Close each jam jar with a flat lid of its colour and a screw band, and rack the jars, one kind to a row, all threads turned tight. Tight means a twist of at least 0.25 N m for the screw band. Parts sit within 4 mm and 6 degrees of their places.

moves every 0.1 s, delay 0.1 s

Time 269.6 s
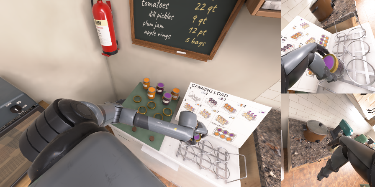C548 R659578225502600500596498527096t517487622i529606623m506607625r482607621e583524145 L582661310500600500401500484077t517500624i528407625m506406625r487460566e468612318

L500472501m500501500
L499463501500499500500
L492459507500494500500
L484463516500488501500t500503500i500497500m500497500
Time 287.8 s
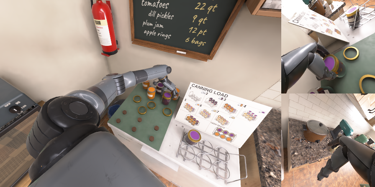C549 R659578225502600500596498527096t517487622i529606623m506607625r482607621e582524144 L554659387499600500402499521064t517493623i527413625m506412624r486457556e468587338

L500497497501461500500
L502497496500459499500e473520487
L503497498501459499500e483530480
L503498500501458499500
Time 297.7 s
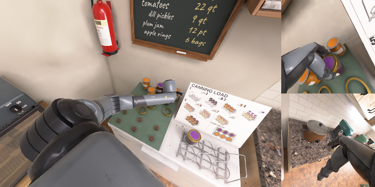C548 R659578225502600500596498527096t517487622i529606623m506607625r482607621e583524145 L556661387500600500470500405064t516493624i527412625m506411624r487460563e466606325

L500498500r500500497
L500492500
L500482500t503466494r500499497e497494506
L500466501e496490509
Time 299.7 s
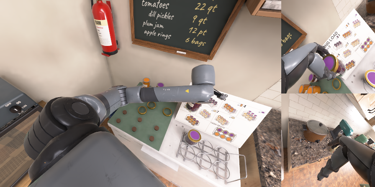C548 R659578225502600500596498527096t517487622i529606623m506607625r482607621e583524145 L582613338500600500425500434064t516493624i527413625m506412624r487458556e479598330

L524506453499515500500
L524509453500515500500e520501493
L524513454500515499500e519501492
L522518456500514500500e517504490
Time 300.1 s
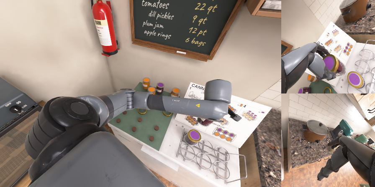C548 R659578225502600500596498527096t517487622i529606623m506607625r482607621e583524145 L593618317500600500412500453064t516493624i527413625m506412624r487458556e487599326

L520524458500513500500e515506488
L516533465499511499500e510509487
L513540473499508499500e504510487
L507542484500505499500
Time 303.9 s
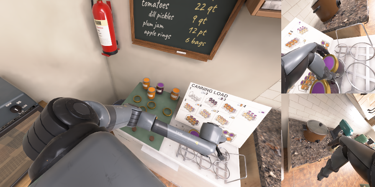C548 R659578225502600500596498527096t517487622i529606623m506607625r482607621e583524145 L602662300500600500405500470069t516495623i527411625m506410624r487458556e490610313

Lt500506500i500495500m500495500r500500502
Li500495500m500495500r500501505
Lt501503500i500497500m500497500r500502506
Li500501500m500501500r500502506
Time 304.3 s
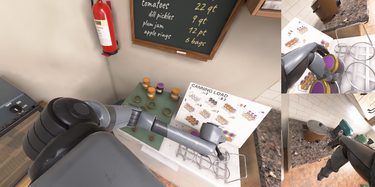C548 R659578225502600500596498527096t517487622i529606623m506607625r482607621e583524145 L602662300500600500405500470079t516501623i528405625m506405624r487459560e490610313

Lt500499500r500500505
L500498500t500499500m500502500r500500504
L500491500e501496505
L499482501
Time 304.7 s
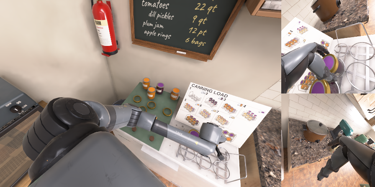C548 R659578225502600500596498527096t517487622i529606623m506607625r482607621e583524145 L602661300500600500405500470077t517500623i528407625m506406624r487460566e490609314

L497471503500499500500
L492463506500497500500
L478465515500493500500
L464473526500488500500t500502500i500498500m500497500
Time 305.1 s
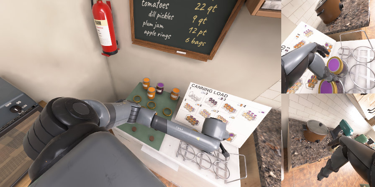C548 R659578225502600500596498527096t517487622i529606623m506607625r482607621e582524145 L599648302500600500406501467077t517500623i528407625m506407624r487460566e486608318

L455487532500485500500t500504500i500496500m500496500e461502512
L452501534500484501500t500503500e456503508
L452511535500484501500e455504502
L452516535500484500500e454503499
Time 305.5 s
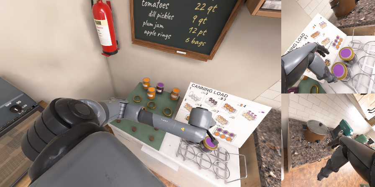C548 R659577225502600500596498527096t517487622i529606623m506607625r482607621e583524145 L580644316501600500415501447084t517503623i528403625m506403624r487460566e468609321

L453518534500484500500e455501497
L453518534500484501500e457499495
L453519533500484501500e460496493
L452519533500484501500
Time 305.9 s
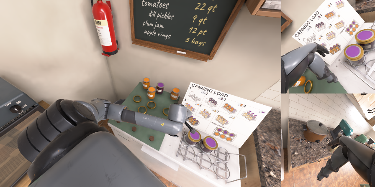C548 R659577225502600501596498527096t517487622i529606623m506607625r482607621e583524145 L559651331501600500430501428084t517503623i528403625m506403624r487460566e448608319

L453518533500484501500
L453519533500484500500
L454519533500484500500e469491492
L453518534500484501500e472489493
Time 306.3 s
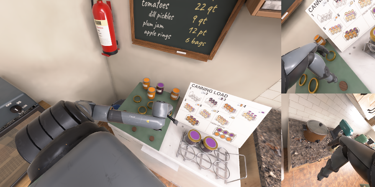C548 R659578225502600500596498527096t517487622i529606623m506607625r482607621e583524145 L538660345501600500450500414084t517503623i528403625m506403624r487460566e433605315

L453518534501485501500e475490492
L453518533501485500500e478491491
L456517531500485500500e482493492
L461514527500487500500e487494494
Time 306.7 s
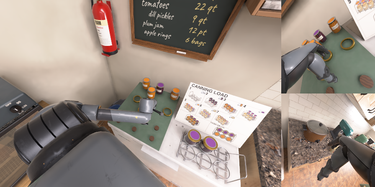C548 R659578225502600500596498527096t517487622i529606623m506607625r482607621e583524145 L518667360501600500471500404084t517503623i528403625m506403624r487460566e423601311

L471511520500490501500e492496496
L482507513501493501500
L492503506
L498501501
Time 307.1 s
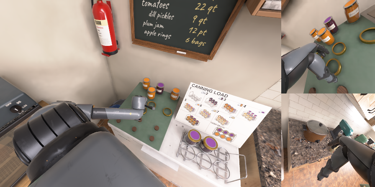C548 R659577225502600500596498527096t517487622i529606623m506607625r482607621e583524145 L507671367500600500484500401084t517503623i528403625m506403624r487460566e421600310

L500500500
hold
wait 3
L501501499
hold
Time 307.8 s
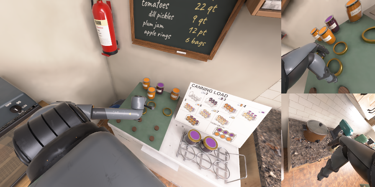C548 R659578225502600500596498527096t517487622i529606623m506607625r482607621e583524145 L506671368500600500484500401084t517503623i528403625m506403624r487460566e421600310

L500500500
hold
hold
Le501505495
L501500500e503516483
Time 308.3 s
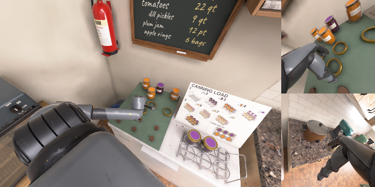C548 R659578225502600500596498527096t517487622i529606623m506607625r482607621e583524145 L507672367500600500484500401084t517503623i528403625m506403624r487460566e421601309

Le506524474
Le509526470
L500500499500500500500e512525470
Le515524469
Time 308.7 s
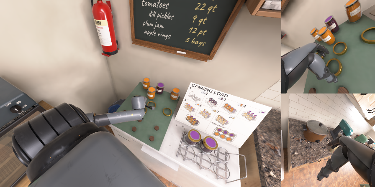C548 R659578225502600500596498527096t517487622i529606623m506607625r482607621e583524145 L507672367500600500484500401084t517503623i528403625m506403624r487460566e425612297

L500500500e518523469
Le521521470
L501500500e523518472
Le516511482
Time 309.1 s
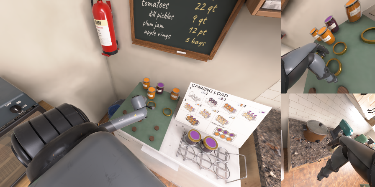C548 R659577225502600500596498527096t517487622i529606623m506607625r482607621e583524145 L507672367500600500484500401084t517503623i528403625m506403624r487460566e434621284

L500500500
hold
hold
L499505500
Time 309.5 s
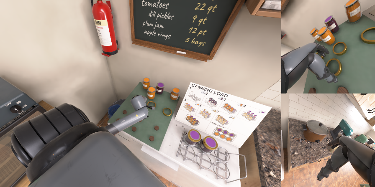C548 R659578225502600500596498527096t517487622i529606623m506607625r482607621e583524145 L507672367500600500484500401084t517503623i528403625m506403624r487460566e435622282

L498511500
L498516499
L498518500
L499516500
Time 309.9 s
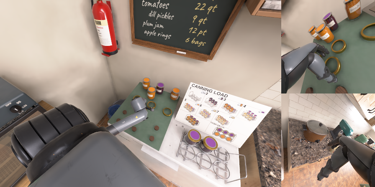C548 R659578225502600500596498527096t517487622i529606623m506607625r482607621e583524145 L506678368500600500484500401084t517503623i528403625m506403624r487460566e436622282

L500511500
hold
L500501500
hold
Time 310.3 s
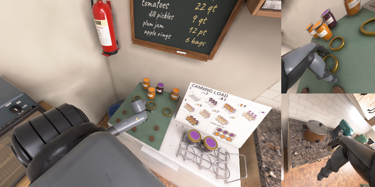C548 R659578225502600500596498527096t517487622i529606623m506607625r482607621e583524145 L506681368500600500484500401084t517503623i528403625m506403624r487460566e436622281

hold
Lt500497500i500503500m500503500
Lt500494500i499505500m500505500
Li500505500m500505500
Lt500495500i499505500m500505500
Lt500495500i499505500m500505500
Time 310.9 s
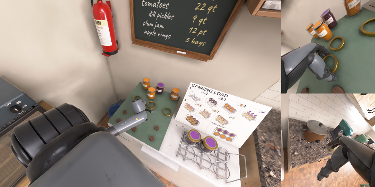C548 R659578225502600500596498527096t517487622i529606623m506607625r482607621e583524145 L506681368500600500484500401072t517497624i528409625m506408624r487460566e436622281

Lt500495500i499505500m500505500
Lt500499500i499505500m500505500
Lt500495500i500502500m500502500
Lt501488500i500504500m500504499r500500498
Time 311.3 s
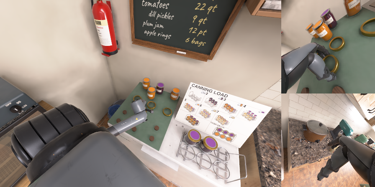C548 R659578225502600500596498527096t517487622i529606623m506607625r482607621e583524145 L506681368500600500484500401068t517497623i527412625m506412625r487460566e436622281

Lt501482500i500506500m500505499r500500497
Lt501484500
Lt501483499i499509500m500508499r500500497
L500499500r500500497
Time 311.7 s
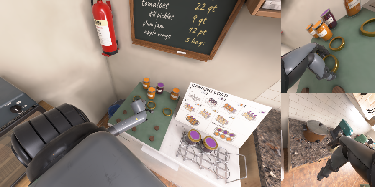C548 R659578225502600500596498527096t517487622i529606623m506607625r482607621e583524145 L506681368500600500484500401066t517494624i527412624m506411624r487460563e436622281

L500493501500499500500
L501485504500497500500t501484500m500509500r500500497
L506475512500489500500
L510469521500481501500
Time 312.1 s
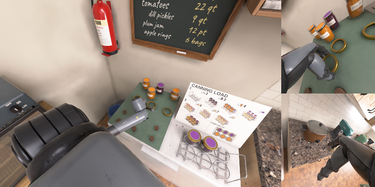C548 R659577225502600500596498527096t517487622i529606623m506607625r482607621e583524145 L507675370500600500492500400066t517494624i527412624m506412625r487460560e439623283

L513464528500475501500m500508499r500499498
L515462532500471501500
L516460534500470501500e550497536
L515460534500470501500r500499499
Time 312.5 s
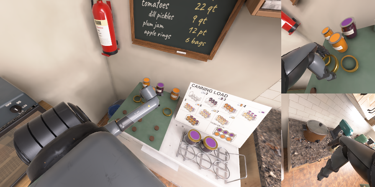C548 R659578225502600500596498527096t517487622i529606623m506607625r482607621e582524145 L512659383500600500532500405066t517495624i527412625m506412625r487459558e458624294

L514463532500471500500
L513468529501474501500
L510480522501480501500r500499499
L506493514500487501500
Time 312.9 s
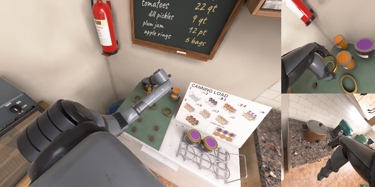C548 R659577225502600500596498527096t517487622i529606623m506607625r482607621e582524145 L517646395500600500566500424066t517495624i527412625m506412624r487458557e477617308

L502500506500494500500
hold
hold
hold
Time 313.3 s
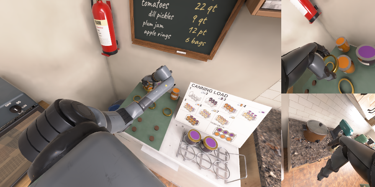C548 R659577225502600500596498527096t517487622i529606623m506607625r482607621e583524145 L518646397500600499570500428066t517495624i527412625m506412624r486457556e480616310

L504504504
L509508509
L514513514
L516516517501501500500
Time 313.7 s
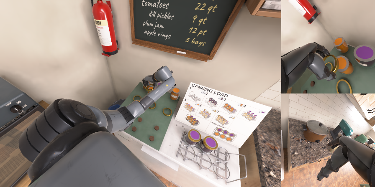C548 R659577225502600500596498527096t517487622i529606623m506607625r482607621e583524145 L521649400500600499570500428066t517495624i527412625m506412624r486457556e483613312

L511518512
L505518506
L502515502
L501511500
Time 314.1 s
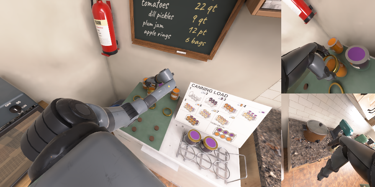C548 R659577225502600500596498527096t517487622i529606623m506607625r482607621e583524145 L525657404500600500569500428066t517495624i527412625m506412624r486457556e486611314

L500506500
L499503500
hold
hold
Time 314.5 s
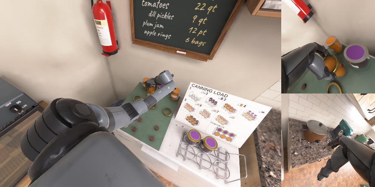C548 R659578225502600500596498527096t517487622i529606623m506607625r482607621e583524145 L525658404500600500569500428066t516495624i527412625m506412624r486457556e486611314

hold
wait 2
L499499501
hold
hold
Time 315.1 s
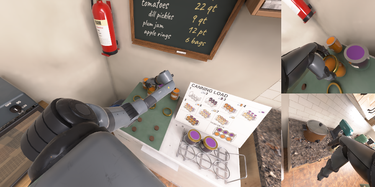C548 R659578225502600500596498527096t517487622i529606623m506607625r482607621e583524145 L525658404500600500569500428066t516495624i527413625m506412624r486457556e486611314

L499500500
hold
L500503500t502474498i499512500m500512499r500500501
L500507500t503465494i499517499m500516497
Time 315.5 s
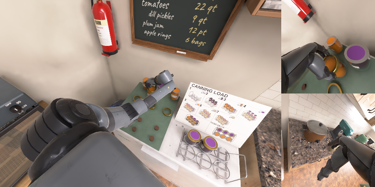C548 R659577225502600500596498527096t517487622i529606623m506607625r482607621e583524145 L525659404500600500569500428066t516495624i527413625m506412624r486457557e486611314

L500507500500507500500t503464494i499517499m500516497
L499508499500519500500i499517499
L499508500499530500500m500517497r500500499
L499509500499539501500e461513493
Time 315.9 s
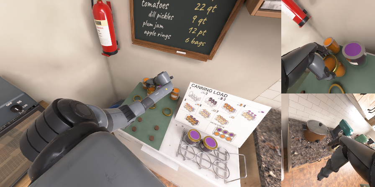C548 R659578225502600501596498527096t517487622i529606623m506607625r482607621e583524146 L525659405500600501542501409065t516494623i527413625m506412624r486457557e480615313

L499509499499543501500
L498509499499544500500
L498509499498544500500
L498509499498544500500
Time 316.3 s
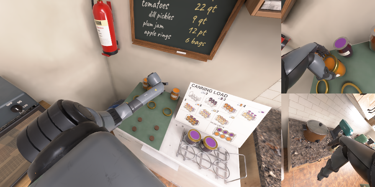C548 R659578225502600501596498527096t517487622i529606623m506607625r482607621e583524146 L525659405500600501486501401065t516494623i527413625m506412624r486457556e463617312

L498510499499544500500
L498510499499545500500
L498510500498544500500
L497510500498544500500
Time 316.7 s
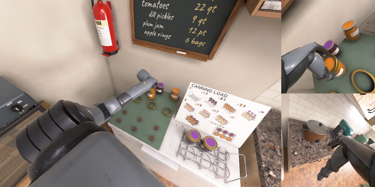C548 R659578225502600501596498527096t517487622i529606623m506607625r482607621e583524146 L525659405500600502428501431065t516494623i527413625m506412624r486457556e451610319

L497511500498544501500
L497511500498544501500
L497510500497543501500
L497510500497542501500
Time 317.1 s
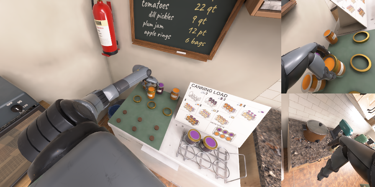C548 R659578225502600501596497527096t517487622i529606623m506607625r482607621e583524146 L525659405500600502401500489065t516494623i527413625m506412624r486457556e454600330

L498510500498532501500
L498509500499515501500
hold
L498509499499501501500
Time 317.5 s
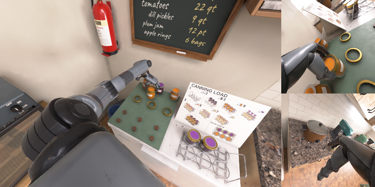C548 R659578225502600501596498527096t517487622i529606623m506607625r482607621e583524146 L525659405501600501402500517065t517494623i527413625m506412624r486457556e462594335

hold
hold
L498502499
L498495499499498501500
